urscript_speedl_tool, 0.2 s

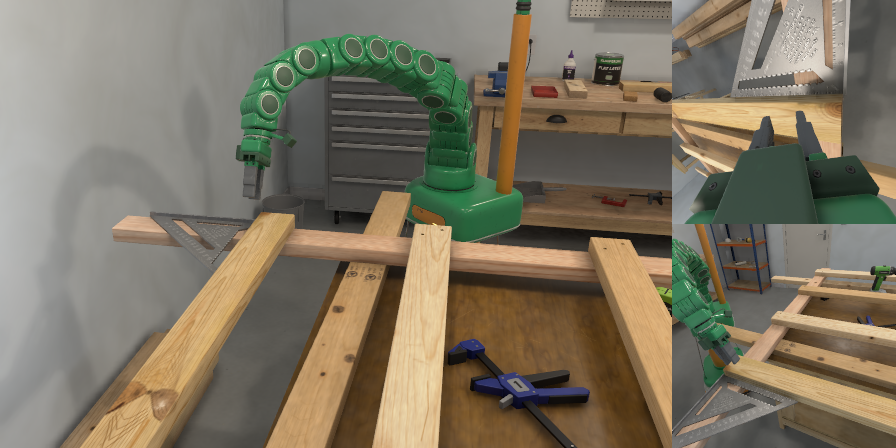R -201 561 1507, -9 89 -45, 19 46 87, 34. Camera 1608, 0 39 92, 100 0 0

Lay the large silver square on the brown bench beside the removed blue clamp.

speedl(in_tool([0.165, 0.101, -0.003, -0.09, -0.02, -0.08]), a=5)
rq_move(163)
